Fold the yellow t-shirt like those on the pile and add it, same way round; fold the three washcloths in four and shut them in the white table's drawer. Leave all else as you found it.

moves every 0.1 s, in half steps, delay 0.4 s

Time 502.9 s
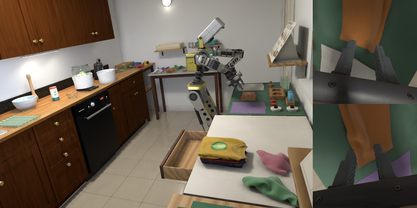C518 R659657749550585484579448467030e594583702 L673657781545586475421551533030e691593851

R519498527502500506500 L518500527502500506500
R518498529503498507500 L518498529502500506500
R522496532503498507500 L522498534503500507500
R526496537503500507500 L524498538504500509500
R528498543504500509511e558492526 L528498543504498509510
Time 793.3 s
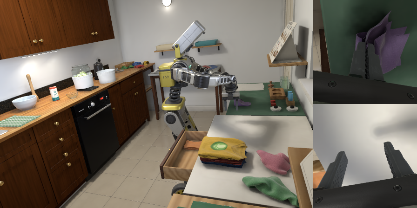C518 R605654632501600500594499466060e551584586 L641668723534592481580461455002e597621801

L498500499
L495500497500502500500
L495500495
L495500497498504500500
L497500497e503492503
hold
L500500498500502500500
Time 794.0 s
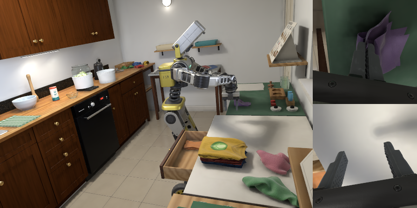C518 R605654632501600500594499466060e551584586 L640668722536591481580460456002e596621801

L498500499500502500511
hold
hold
hold
L500500500500500500509
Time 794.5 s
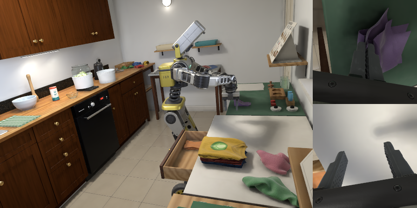C518 R605654632501600500594499466060e551584586 L639668721535591480579460454002e597621801

L500500500500500502500
L496498501503502503500
L490498502504502507500
L483498506507504511500
L479496507507504513500
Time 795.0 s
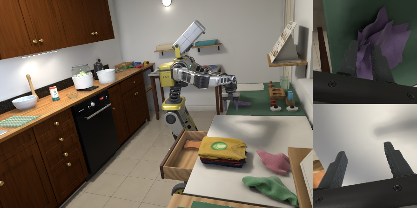C518 R605654632501600500594499466060e551584586 L639668721535591479579459454022e597621801

L479494507507504513500
L487490505509512512500
L493482504510520514500
L497470503512524514500
L499462504511524512508
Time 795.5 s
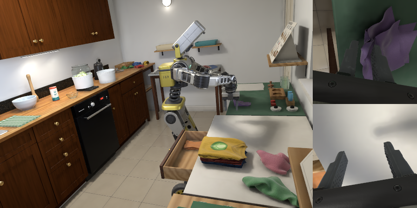C518 R605654632501600500594499466060e551584586 L637668722529594483580466451022e598620800

L501464506509524512500
L501470506509526512500
L505480503508528508500
L507488502507530504500
L511490502505530503500
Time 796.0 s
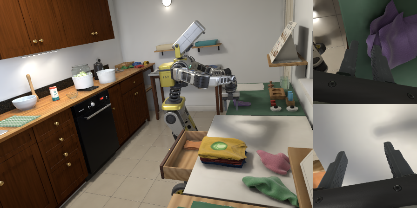C518 R605654632501600500594499466060e551584586 L634661724514598489574482435030e603616798

L515492501504528501510
L520494499504526501500
L522494499505526503500
L524494498504526501500
L524496496502524501500
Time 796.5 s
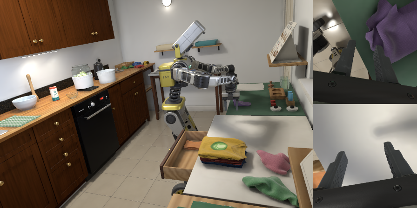C518 R605654632501600500594499466060e551584586 L635656725505600493554492416030e607612795

L526496496502522501500
L526496496502522501500
L526496498504520501500
L526498498504518501510
L528500495502518500500
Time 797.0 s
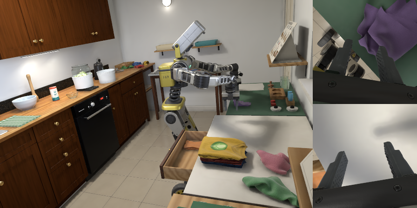C518 R605654632501600500594499466060e551584586 L641654724502600496532496405040e610610791

L526500496502518500500
L516500498502512500500
hold
L500500500500500500500
hold
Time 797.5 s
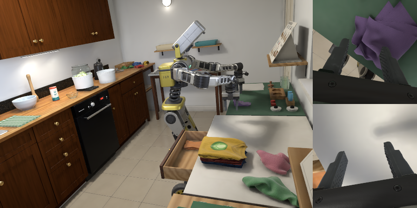C518 R605654632501600500594499466060e551584586 L649654723500600499514499401050e613608786

L500502500
L502510501498496500500
L503520503498492500487
L505530505498486499500
L505538505496484499488e492510510
L503546503494482499500
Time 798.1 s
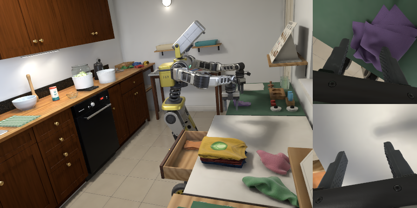C518 R605654632501600500594499466060e551584586 L651654723500600500508500400050e614607785

L503548503496482499500
L500548502498488499500
L500542500
L500534500
L500524500
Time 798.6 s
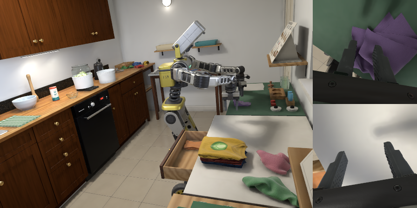C518 R605654632501600500594499466060e551584586 L652663724501600496521496402026e612610786

L500514500
hold
hold
hold
L500500500
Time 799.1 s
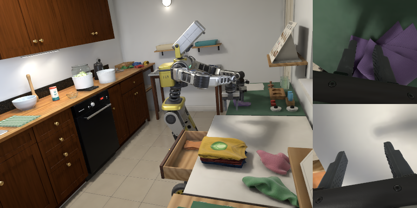C518 R605654632501600500594499466060e551584586 L652673724501600495526495404026e610615786

L500504500
L500506500
L500506500
L500506500
L500508500
hold
L500510500
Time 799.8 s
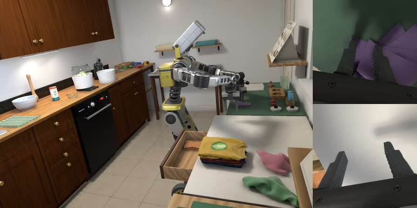C518 R605654632501600500594499466060e551584586 L652674724501600495526495404026e610615786

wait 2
L502508500498502500500
L506508499498504500500
L510506500500508500500
L514506499500510500500
L514506499498510499500
L514506499498510499500
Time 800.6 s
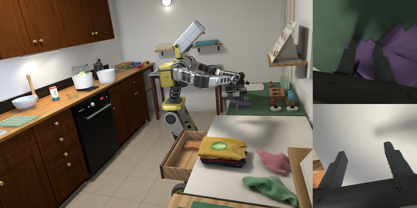C518 R605654632501600500594499466060e551584586 L652674724501600495525495403026e610615785

L516506500500512498500
L518506498500514500500
L518506498500514500500
L518506498498516499500
L518506496498516499500
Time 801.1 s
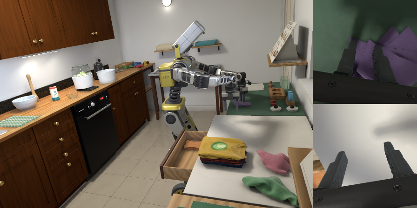C518 R605654632501600500594499466060e551584586 L655674724500600495517495402026e611615784

L518506496500516498500
L517506494500516498500
L515506494498514499500
L515506494498514499500
L516506496500514498500
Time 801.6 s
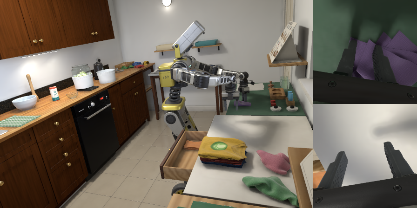C518 R605654632501600500594499466060e551584585 L659674723499600495503495400026e612614781

L514506497500512500500
L511506495500510500500
L509506496500510498500
L510506498498510499500
L508506498498508499500
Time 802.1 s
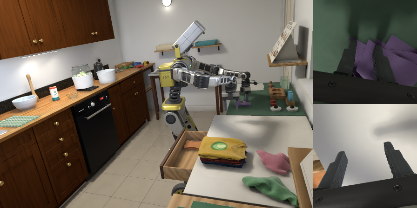C518 R605654632501600500594499466060e551584586 L662674722499600495490495401026e614613777

hold
hold
L502500500500502500500
L502494500
L500488500500502500500
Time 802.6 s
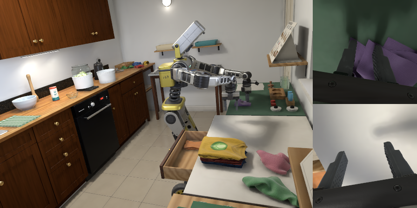C518 R605654632501600500594499466060e551584586 L664674721499600494483494402026e614612775

L499484502500504498500
L497486503500506498500
L495492505500508500518
L494494510500512502500
L491496513500514500507
L492502510500512500500
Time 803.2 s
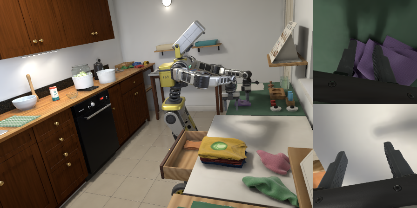C518 R605654632501600500594499466060e551584585 L664673721499600495482495402026e615611776

L493508506
L496510501500502500500
L498512500
L498514500
L498512500
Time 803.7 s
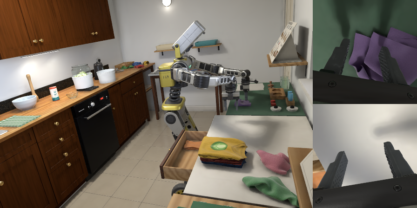C518 R605654632501600500594499466060e551584586 L662671724499600495471495404048e614611779

L500506500
hold
hold
hold
L500504500
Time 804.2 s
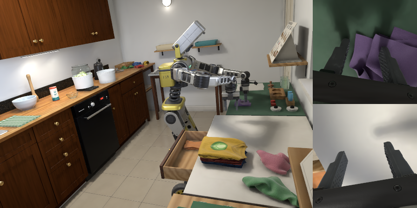C518 R605654632501600500594499466060e551584586 L661674724499600495470495405048e613612779

L500506500
L500508500
hold
L500508500
hold
hold
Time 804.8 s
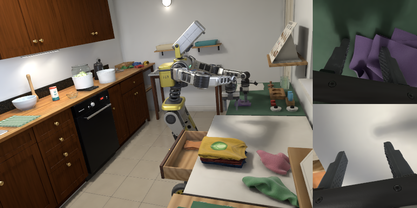C518 R605654632501600500594499466060e551584586 L661674724499600495470495405048e613612779

L500508498498500500495
L499506496
L497506495498500500496
L496506493
L496506493497500503496
L496506491
L496506491496502501495
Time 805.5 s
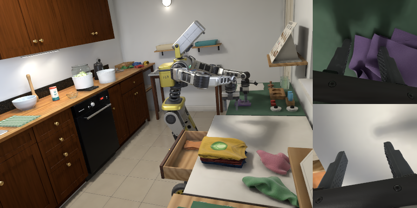C518 R605654632501600500594499466060e551584586 L661675724499600495471495405039e613612779

L495508489496502501500
L496508491494500501495
L495508489
L495508489495500503495
L495506487493500504500
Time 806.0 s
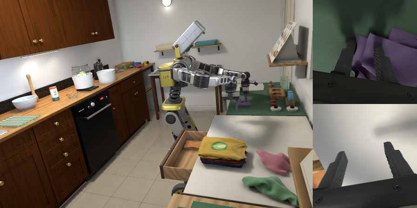C518 R605654632501600500594499466060e551584586 L661675723498600494470493405031e613613779

L495506489492500502495
L495506489
L495506489496500501495
hold
L495506487497502503493
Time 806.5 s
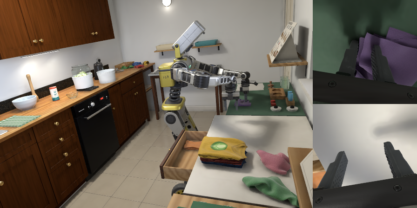C518 R605654632501600500594499466060e551584586 L661674722497600491471491405022e613613779

L494508485499502502493
L495508487
L496508491498500500500
L495508495
L498504499500500500495
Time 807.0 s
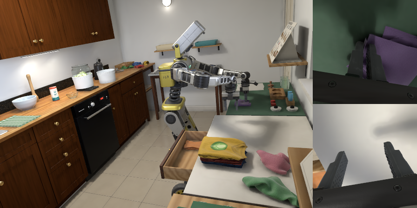C518 R605654632501600500594499466060e551584585 L660674720497599489470488405007e613613779

L498504499
hold
hold
L498498499
L497490497
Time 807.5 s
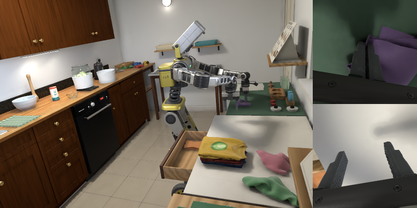C518 R605654632501600500594499466060e551584585 L660674718497599488470488405002e613614778

L497484495
L497480495502498501500
L499478494
L498478490
L496478491502500500500
L495476489
L497472486504500499500
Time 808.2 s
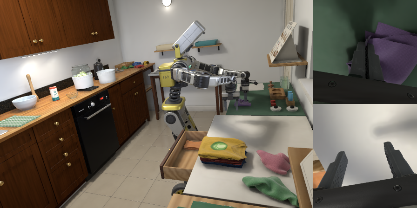C518 R605654632501600500594499466060e551584586 L659672718496599489471488405002e614613778

L494470485504502499500
L493468481504502499500
L493468479504502499500
L490468476504500499500
L490470474504500499500
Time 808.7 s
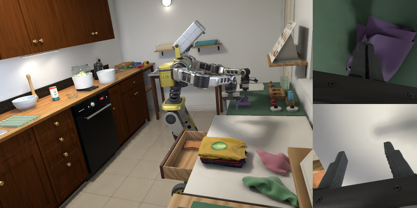C518 R605654632501600500594499466060e551584586 L658666715497599490471490405002e615610776

L488470468504502499500
L487472464506504499500
L486474458506504499500
L483478457506504499500
L483484455
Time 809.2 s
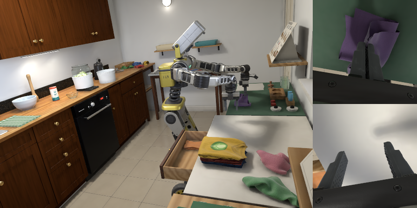C518 R605654632501600500594499466060e551584585 L656656709498600494470494405002e617607772

L483492455506502499500
L483504455506502499500e502490456
L484512452505502497500
L485520456505500497500
L484526459505500497500
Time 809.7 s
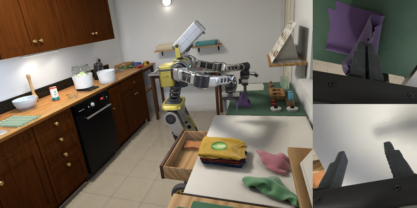C518 R605654632501600500594499466060e551584586 L652650699499600499467499406002e619604761

L485528462506500499500
L487528464506500499500
L489528470507500496500
L490526474509500496500
L492524477509500496500
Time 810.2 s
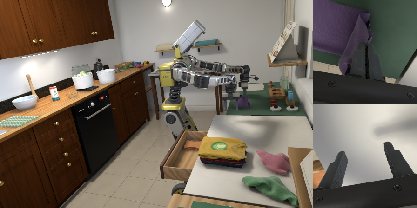C518 R605654632501600500594499466060e551584586 L647653685501600505466505406002e618604749

L493524479507500496500
L494524483507500496500
L494524485508500498500
L493522487508500498500
L495520487505500497500
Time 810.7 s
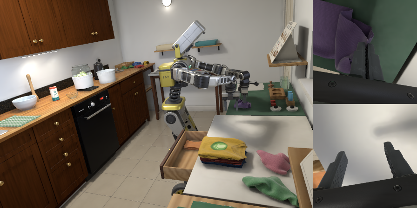C518 R605654632501600500594499466060e552584586 L644661677504599512466513407002e614605737

L495520489503500497500
L496518491506500499500
L498518492506500499500
L498516492503500497500
hold
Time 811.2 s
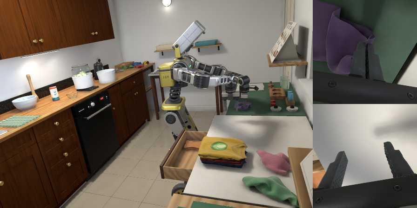C518 R605654632501600500594499466060e551584586 L642667673506598519467520408002e610606729

L500502498
L500500500
hold
hold
L499500494500500502500
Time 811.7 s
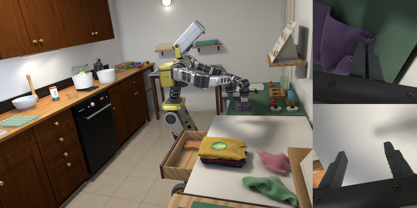C518 R605654632501600500594499466060e551584586 L641671671508597522467524409002e607607724

L497502488499500502500
L497500486494500501500
L497500488494500501500
L497502488494500501500
L497502486494500501500
L497500488496500501500
L498500490497500503500
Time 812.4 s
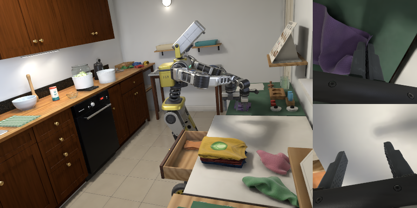C518 R605654632501600500594499466060e551584586 L641671669507598520467522408002e606606722

L500500490495502503500
L500500492494502501500
L499500494494500501500
L499502494494500501500
L499502496496500501500
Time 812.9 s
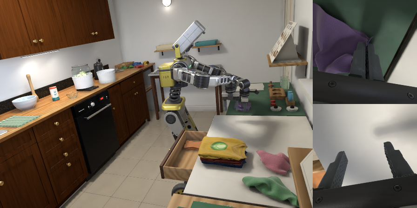C518 R605654632501600500594499466060e551584586 L640672666505599516466517407002e605606721

L500502498496500501511
hold
hold
L498500499
hold
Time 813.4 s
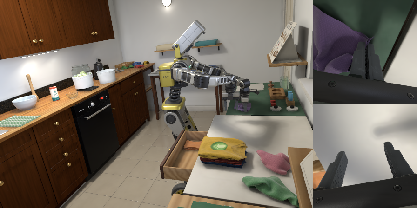C518 R605654632501600500594499466060e551584586 L640672664504599511465512407002e606607722

L500500498499500502500
L500500498499500502509
L499500496496500501500
L499502494494500501500
L495502487494500501500
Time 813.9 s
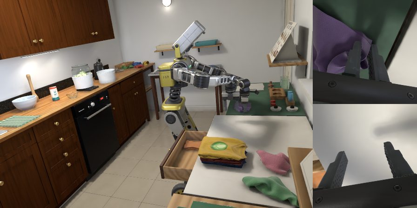C518 R605654632501600500594499466060e551584586 L640672664503599510466510407013e606607723

L493502479492500502500
L492502475493500504500
L492502475493500504500
L493502479490500502500
L494500485490500502500
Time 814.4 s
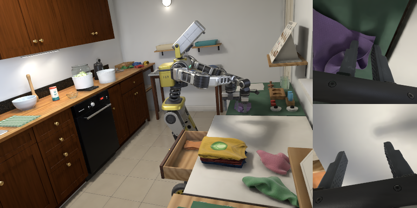C518 R605654632501600500594499466060e551584586 L639672662502600506465506406022e606608723

L497490495
L496480499498500500500
L496470501498500500500
L497462503e517486519
L497462505498502500500
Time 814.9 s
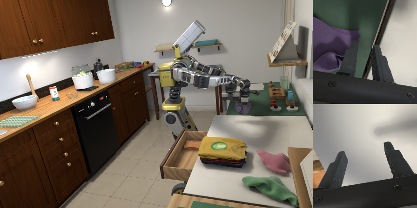C518 R605654632501600500594499466060e551584586 L637673657499600499465498406022e605608721

L499468506498506500500
L503474512500518500500
L509478519502530500509
L511480528502536500500
L513482536502536500500
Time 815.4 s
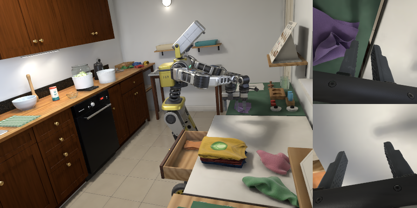C518 R605654632501600500594499466060e551584586 L636665657498600496465496406022e608606726

L517482543502534500500
L520484549502534500500
L521486553502534500500
L521488553502532500511
L521490553501532498500
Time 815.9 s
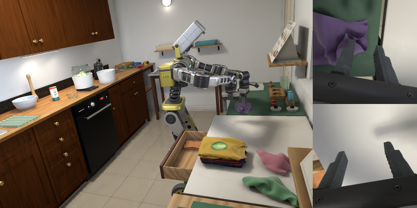C518 R605654632501600500594499466060e551584586 L638658663498600497442497419031e612604732

L520492551501532498500
L519496547502530500500e511490538
L519498543502530500504e510488535
L518498539502530500500
L517500535500528500500
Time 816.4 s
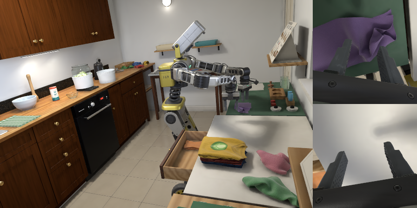C518 R605654632501600500594499466060e551584586 L644654677499600499419499441042e617604744

L514502534500526500500
L514504532500526500500
L515504529500526500500
L515506529500526500500
L515506529500524500500
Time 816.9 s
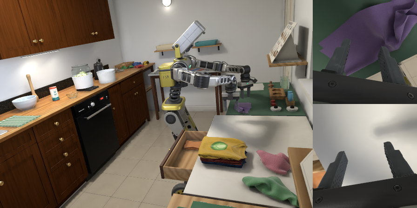C518 R605654632501600500594499466060e551584586 L649654688500600500406500466046e619602754

L515506529500522500500
L514508525500522500500
L514508525502522500500
L516508525500522500500
L516508525500522500500
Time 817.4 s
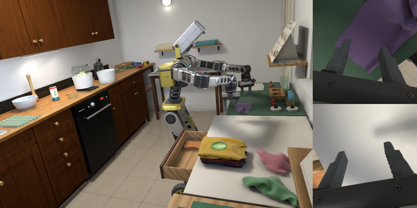C518 R605654632501600500594499466060e551584586 L653655697500600500400500490046e620601760

L514510523500520500500
L513510521500520500500
L513510521500520500500
L514512523500520500500
L513512521500520500500
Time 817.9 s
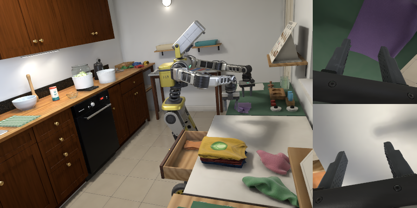C518 R605654632501600500594499466060e551584586 L657657703500600500400500509046e620601765

L513512520500518500500
L509508512500510500500
hold
hold
hold
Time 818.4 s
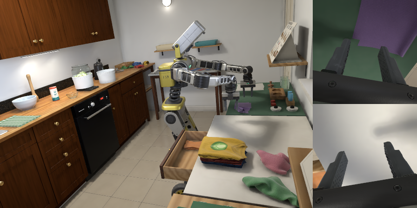C518 R605654632501600500594499466060e551584586 L661660710500600500405500530046e619602768

R513500509
R526500521
R536502528 L500500500
R543502533500502502490
R551502541
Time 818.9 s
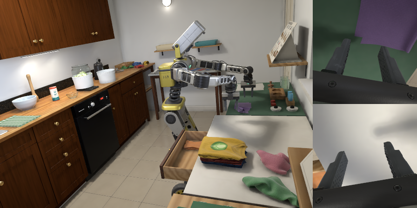C518 R606654632501600500594499466060e551584586 L662661711500600501406499534046e619602768

R559504548500500500496
R564506553
R567508556
R563518555e560508564
R557526550
